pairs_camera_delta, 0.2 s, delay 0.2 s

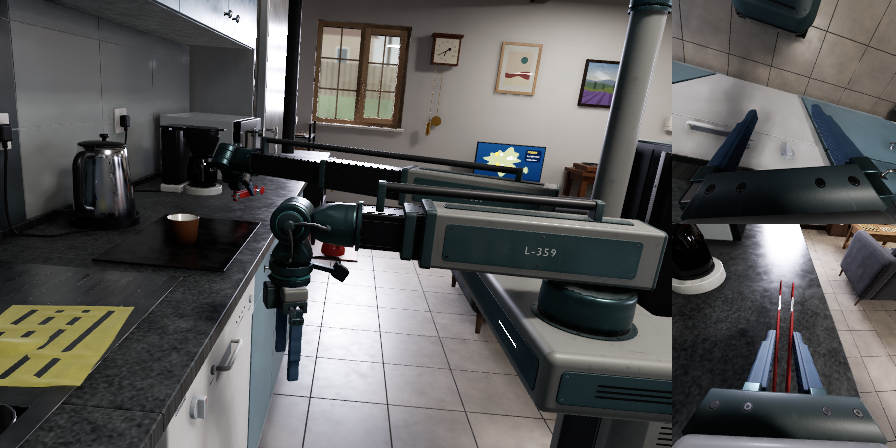R -292 -106 1578, 8 34 94, 99 12 -12, 24. L -83 223 803, -7 96 25, 32 26 -91, 80. Camera 1267, 8 -96 -25

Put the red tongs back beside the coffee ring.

R: position x=-1 y=-16 z=+58 rotation rx=-1.1 ry=+13.2 rz=+3.4 grip=-1 | L: position x=+0 y=+0 z=+0
